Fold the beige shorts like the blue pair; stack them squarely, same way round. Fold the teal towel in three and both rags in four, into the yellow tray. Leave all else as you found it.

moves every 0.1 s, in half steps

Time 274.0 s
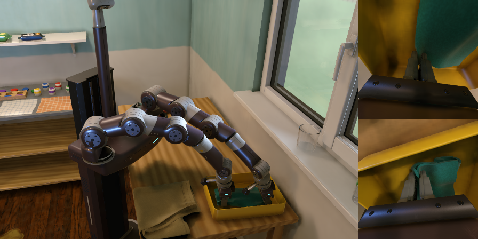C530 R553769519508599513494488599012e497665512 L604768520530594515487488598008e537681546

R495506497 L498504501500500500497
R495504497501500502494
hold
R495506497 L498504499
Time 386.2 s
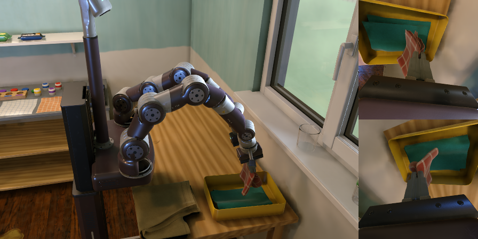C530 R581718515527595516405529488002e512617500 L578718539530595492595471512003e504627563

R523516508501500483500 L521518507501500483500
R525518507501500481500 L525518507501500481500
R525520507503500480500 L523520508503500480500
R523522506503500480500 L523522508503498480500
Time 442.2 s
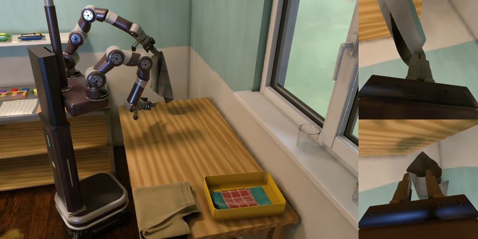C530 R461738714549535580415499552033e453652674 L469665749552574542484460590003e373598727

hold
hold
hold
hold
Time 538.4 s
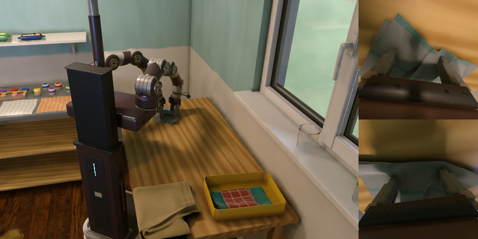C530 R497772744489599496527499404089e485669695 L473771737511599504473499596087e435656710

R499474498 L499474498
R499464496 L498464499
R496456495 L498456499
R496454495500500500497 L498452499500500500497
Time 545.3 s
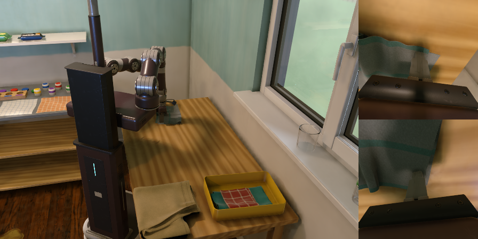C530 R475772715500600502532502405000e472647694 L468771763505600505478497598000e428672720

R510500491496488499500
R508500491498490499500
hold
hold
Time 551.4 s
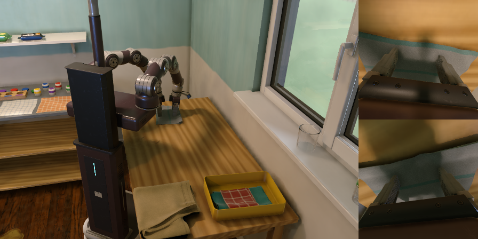C530 R497769743489599499505499400086e487661697 L472769741511599501494500600086e433657713

R499504498 L500504500
R498506499 L499506498
R498504499 L499506498
R498504499 L499506498
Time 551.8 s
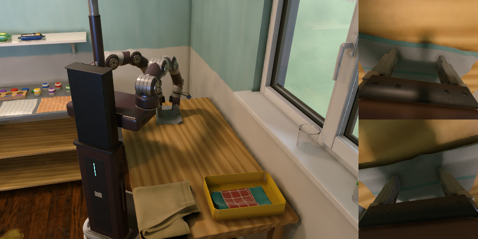C530 R497770742489599499505499400086e487662697 L472770741511599501494500600086e433658713

R498506499 L498506501
R498506499 L498506501
R498506499 L499506498
R498506499 L499506498
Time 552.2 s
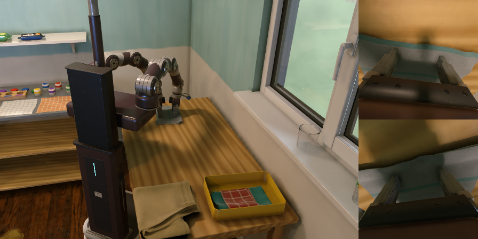C530 R497772742489599499505499400086e487664698 L472771741511599501494500600086e433659713

R498506499 L499508498
R498506499
R498508499
R498508499501500502490 L498506499500500500490
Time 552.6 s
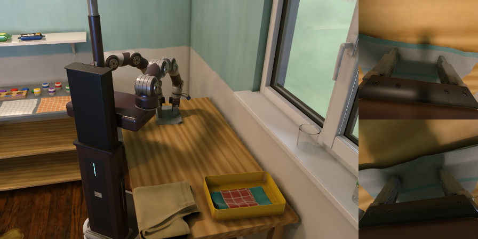C530 R497772742490599499505499400085e486664698 L472771741511599501494500600086e433660713

R498508499501500502490 L498506499500500500490
L499508498
R499506498
R499506498500500500493 L498508499502500499492
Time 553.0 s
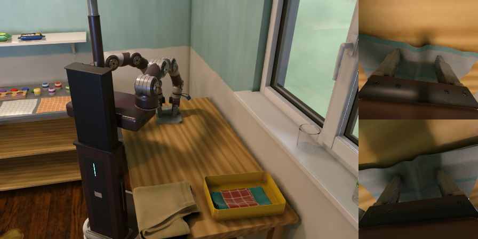C530 R497772743489599499505499400070e487665698 L472771741511599501494500600073e433660713

L498506499
R497506497
L498508499500500500503
R497506497501500502492 L498508499500500500493
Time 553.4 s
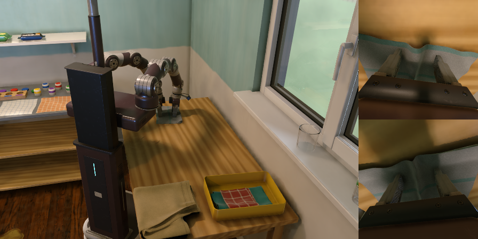C530 R497772743490599499505499400063e486664698 L472771742511599501494500600071e433660713

L497506497500500500490
hold
L498508499502500499503
R499506496500500500493 L498508499500500500493
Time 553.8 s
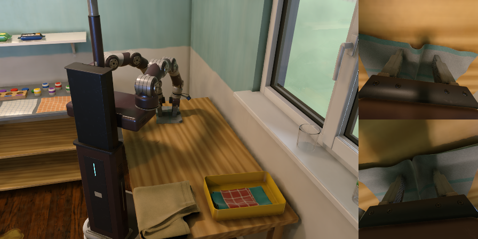C530 R497772743489599499505500400056e487664698 L472771742511599501494499600064e433660713

L497506497500500500490
hold
L497508497500500500503
R498508499500500500492 L497508497500500500493
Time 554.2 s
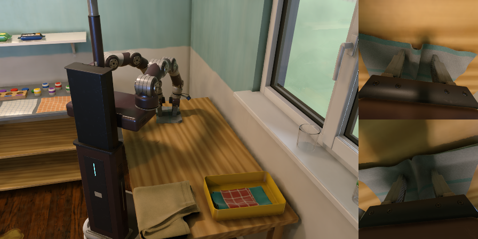C530 R497772743490599499505500400048e487664698 L472771742511599501494500600057e433660713

R498506499 L497508497500500500490
hold
L498508499500500500503
R499506496501500502493 L498508499500500500493
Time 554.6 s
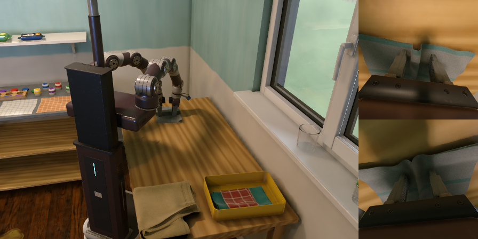C530 R497772743490599499505500400042e486664698 L473771741511599501494500600050e433660713

L498508499500500500490
L497506497500500500496
L497508497
R497508497500500500492 L498508499500500500492
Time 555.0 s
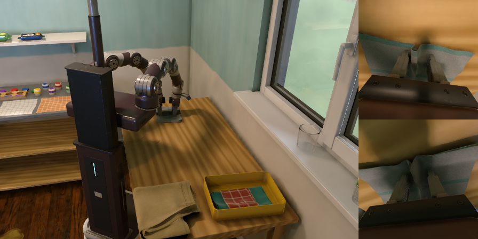C530 R497772743489599499505500400034e487664698 L472771741511599501494500600041e433660713

hold
R499506498
hold
R498506499501500502492 L497508497500500500492
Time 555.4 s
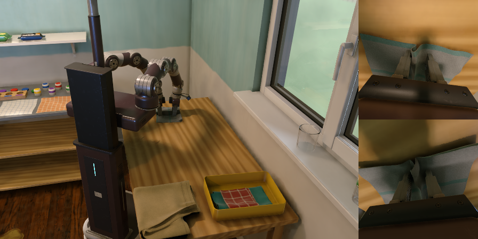C530 R497772743490599499505500400027e487664698 L473771742511599501494500600027e433660713

hold
hold
hold
R499508496500500500493 L498506499500500500492
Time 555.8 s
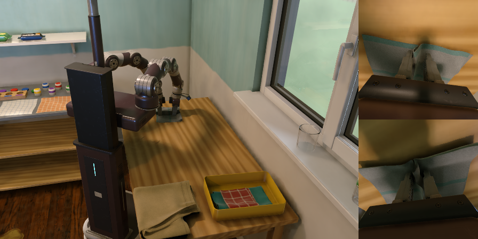C530 R497772743489599499505500400020e487664698 L473771741511599501494500600020e433660713

hold
R497506497 L498508499
hold
R499506498498500501491 L497508497500500500492
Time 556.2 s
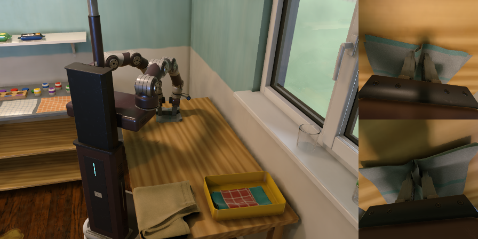C530 R497772743490599499505500400020e487664698 L473771741511599501494500600019e433660713

R497506497498500501490
R498506499
R498506499501500502503
R498506499501500502497 L498508499500500500495
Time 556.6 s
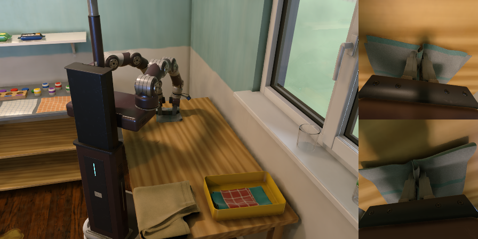C530 R497772743489599499505499400011e487664698 L473771741511599501494500600013e433660713

hold
R499508496
L498506499
hold
L498508499
hold
R499506496
hold
R499508496
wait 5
R499506496
hold
R499508496
hold
hold
hold
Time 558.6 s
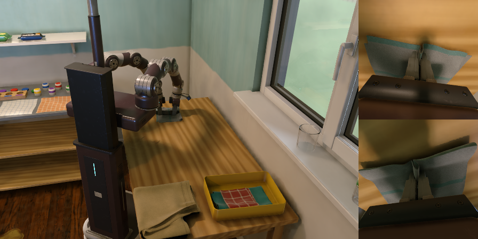C530 R497772743489599499505500400009e487665698 L473771741511599501494500600007e433660713

hold
hold
hold
R499506496
hold
R499508496
L498506499
hold
L498508499
hold
R499506496
hold
R499508496
hold
hold
hold
hold
hold
R499506496
hold
R499508496
hold
L498506499
hold
L498508499
R499506496
hold
hold
R499508496
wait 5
R499506496
hold
hold
R499504496 L498504499
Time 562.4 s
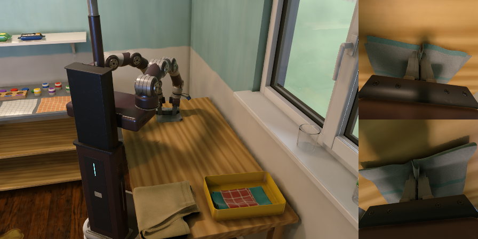C530 R497772743489599499505500400009e487664698 L473771741511599501494500600007e433660713

R499498496 L498500499
R499492496 L498494499
R499484496 L498488499
R497476497500500500495 L497480497
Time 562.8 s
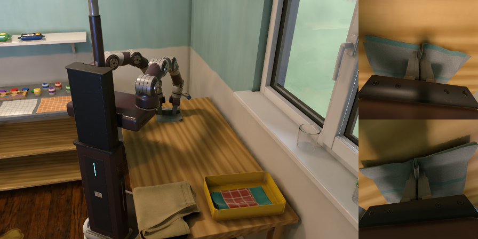C530 R497771743489599499505500400007e487662697 L472770742511599501494500600007e433659713

R497472497 L497474497
R498472499 L498474499
R498474499 L498476499
R498476499 L498476499
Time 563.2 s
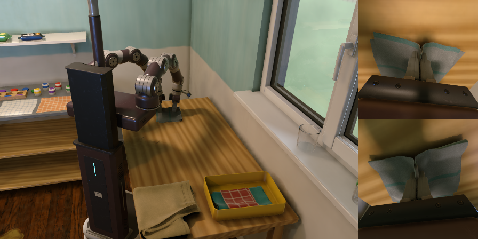C530 R497765743489599499505500400007e486657697 L472765741511599501494500600007e432654712

R499474498 L499474498
R499476496 L499476498
R498478499 L500478500
R498486499 L498484499
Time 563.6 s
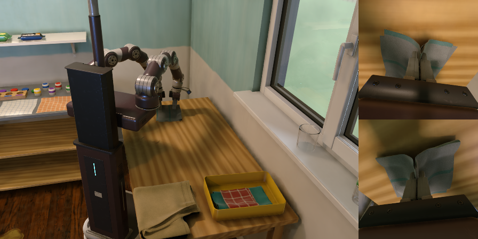C530 R497760742489599499505500400007e486653696 L472760741511599501494500600007e432650712

R498490499 L498488499
R499492498
hold
L498498499
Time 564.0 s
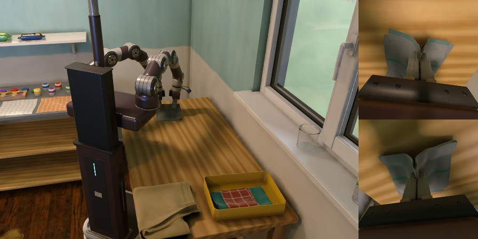C530 R497759742489599499505499400007e486652696 L472759741511599501494500600007e432648711

R498500499
hold
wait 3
R499490498 L499490498500502500500
R499480498502502499500 L499482498502502499500
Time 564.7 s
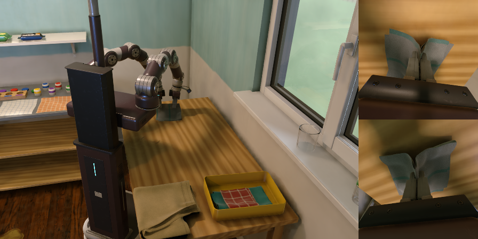C530 R497758742489599499505500400007e486652696 L472758741511599501495500600007e431648711

R499470498 L500470500502504499500
R501462496502504499500 L500462500502504499500
R503456495502506499500 L502456499502506499500
R504452493502506499500 L506452500504508499500
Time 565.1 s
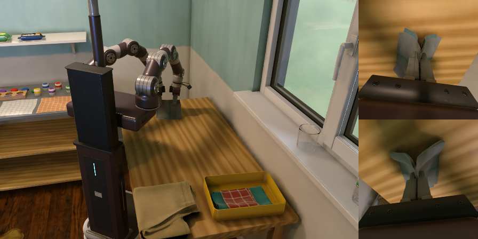C530 R498750742489599502502502400007e486645694 L473749742511599502499498600007e430642710

R508452491504510499500 L508454500506510498500
R509456489506514498500 L510456499506514498500
R511458488508518498500 L513456502508518498500
R515460487508518498500 L516460504508518498500
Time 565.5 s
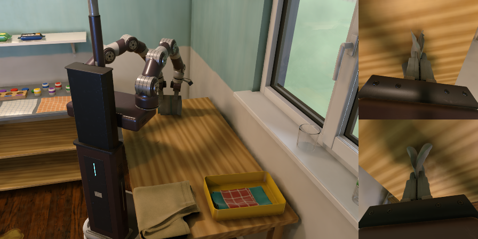C530 R500740740491599508490507401007e486635689 L476740742513599506510492599007e429635707

R517460485508518498500 L518462503508518498500
R516462483510520497500 L520462503510518497500
R515462485510520497500 L517464501510520499500
R515464485508518498500 L517464501510520499500
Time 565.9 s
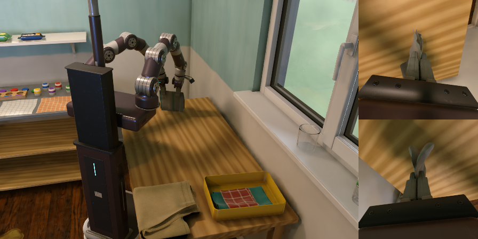C530 R504732737495599516477514404007e487626683 L480732743516598511524485596007e429631705

R513466486508518498500 L518464503508518498500
R513466486508520498500 L520466503508518498500
R513468488508518498500 L520466503510518497500
R511468488508518498500 L517468501510518497500
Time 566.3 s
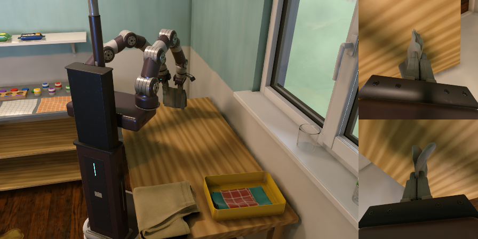C530 R507725734499597523464521409007e486619678 L485725744519597515537479591007e429628702

R509472487508516498500 L515472500508518498500
R509476489508514498500 L513476501506516498500
R506482492506512498500 L511482501506510498500
R503488495502508499500 L506488500504506499500
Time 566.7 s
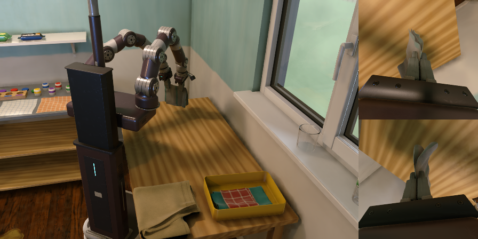C530 R509721733502596528455526414007e486615673 L488721744522596517545474585007e429626701

R501494496 L502492499501504498500
hold
hold
hold
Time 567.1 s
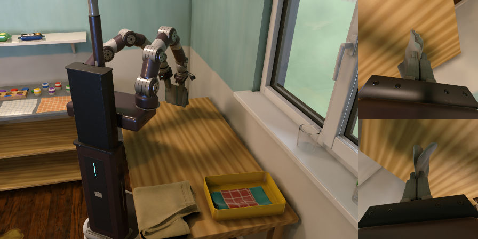C530 R510721732502596527454526415007e486614673 L488720744523596517546474585007e428625701

hold
hold
R496498501
hold
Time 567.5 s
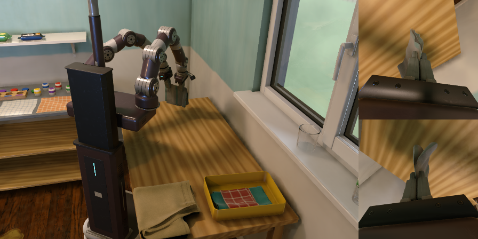C530 R510721733502596527454526415007e485614673 L488720744523596517546474585007e428625701

R498498499502500499500
R498496499
hold
R498498499
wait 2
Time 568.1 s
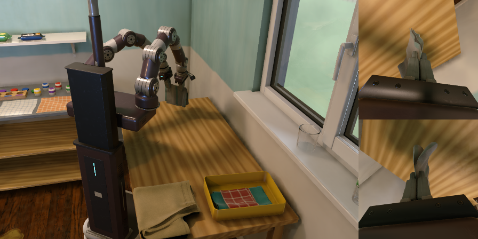C530 R510720733502596528455526415007e485614673 L488720744523596517546474585007e428625701

B498497495
B495491486
B490485476
B486479467
